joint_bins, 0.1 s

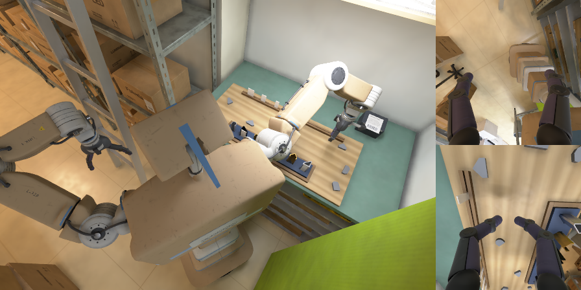R joints 143 54 84 82 53 34 3, 37 -719 131, -1 2 -100, -47 88 2, 21, tips 0 -19 146, 0 18 146. L joints 132 39 -105 122 -84 34 -99, 318 258 255, 0 0 -100, 0 -100 0, 126, tips 0 75 146, 0 -74 147. Torso joints 541. Base. Camera -215 50 979, 47 -24 -85, -46 -89 0

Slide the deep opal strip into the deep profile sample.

136 140 132 100 125 143 138 43 128 128 128 128 128 128 128 128 128 128 128 128 128 255 128 128 128 128 128 128 128 128 128 128
